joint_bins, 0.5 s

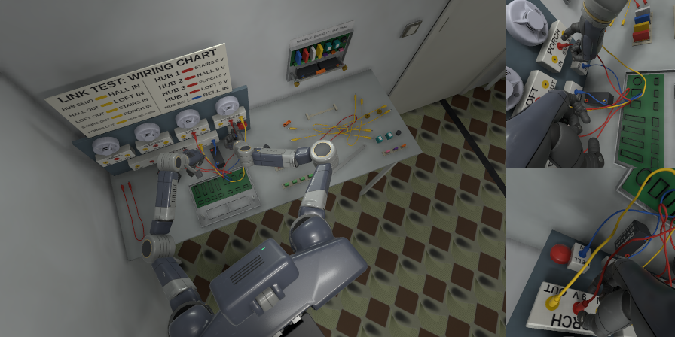R joints 47 85 -110 86 30 -46 -78, 669 -301 212, 93 -36 -5, 5 27 -96, 18, tips 15 25 124, 15 72 125, 6 43 74, -10 40 66, -22 39 59. L joints -3 73 -52 48 62 -79 -24, 597 -63 219, -8 16 -98, -42 89 17, 13, tips 17 -27 107, 17 -67 108, 6 -43 74, -10 -40 66, -22 -39 60. Torso joints 690. Base. Camera 48 -6 1474, 30 -19 -93, -58 -81 -3

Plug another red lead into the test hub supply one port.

138 127 129 166 114 102 143 42 128 128 128 128 125 128 128 128 128 128 128 128 128 128 128 152 119 131 150 129 117 119 35 128 128 128 128 128 128 128 128 128 128 128 128 128 128 128 128 128 128 128
